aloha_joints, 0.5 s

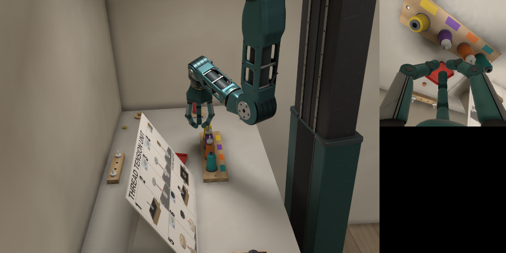R joints 66 -4 110 -19 -72 -147, 189 -314 132, 4 2 -100, 14 99 3, 14, tips 0 -15 153, 13 8 153, -13 8 153. Torso joints 835. Base. Camera 426 949 822, -14 -87 -48, -98 19 -6
[1.155, -0.070, 1.919, -0.326, -1.261, -2.564, 0.10, 0.000, -0.015, 0.153, 0.013, 0.008, 0.153, -0.013, 0.008, 0.153, 0.835, 0.000, 0.000, 0.000]

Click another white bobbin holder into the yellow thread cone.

[0.815, 0.059, 1.788, -0.446, -1.357, -2.308, 0.10, 0.000, -0.015, 0.153, 0.014, 0.008, 0.153, -0.014, 0.008, 0.152, 0.835, 0.000, 0.000, 0.000]
